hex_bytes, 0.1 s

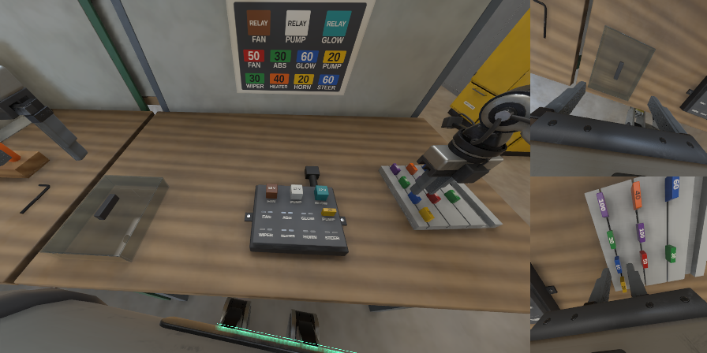R 390 349 258, 0 100 0, 100 0 3, 29. L -370 195 214, 0 100 0, 99 0 10, 110. Base. Head 9 50. Camera 419, 0 76 65, 100 0 0

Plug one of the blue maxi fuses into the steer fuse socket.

80080186D800800800BD3800800800800800800000800800800800800
